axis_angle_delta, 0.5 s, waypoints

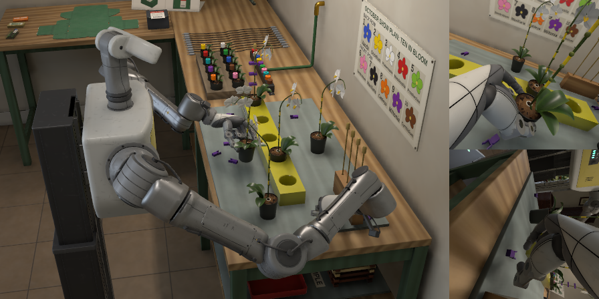R 637 -47 42, 14 69 -71, -98 21 0, 15, tips 16 29 122, 18 72 123, 7 47 81, -11 43 72. L 444 287 107, 34 -71 -62, -90 -43 0, 35, tips 13 -16 133, 17 -85 135, 7 -49 68, -11 -47 60. Base. Camera 125 -1339 1163, 12 83 -54, 99 -16 -2

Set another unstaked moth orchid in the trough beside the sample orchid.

right position: 0.0 0.0 0.0; thumb: 0.0 0.0 0.0; index: -0.1 0.0 0.0; middle: 0.0 0.0 0.0; ring: 0.0 0.0 0.0
left position: 3.1 12.9 2.6; rotation: 0.00 0.00 1.00 33.1; gripper: 2.0; thumb: 0.0 -0.8 0.0; index: 0.0 0.7 0.0; middle: 0.0 0.1 0.1; ring: 0.0 0.0 0.0
base: 0.0 0.0 0.0
